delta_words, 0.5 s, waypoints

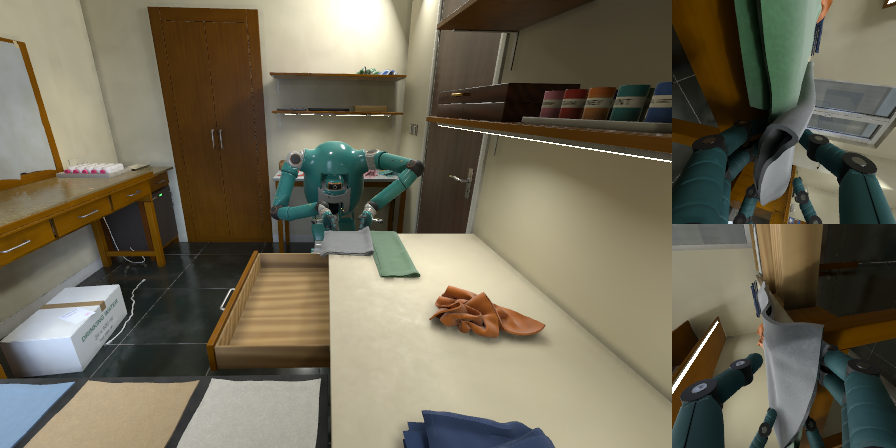R -2 547 1328, 27 21 -94, 0 98 22, 43, tips 0 -32 146, 12 27 147, -12 28 147. L 125 542 1331, -30 21 -93, -1 -98 -22, 28, tips 0 23 146, 12 -23 147, -12 -22 147. Base. Camera 1347, 0 36 93, 100 -1 0

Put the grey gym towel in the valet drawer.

R up 3 away 4 close 20t500511500i500491500m500489500 L left 1 up 2 away 2 close 13t500491500i500499500m500509500 B500500500
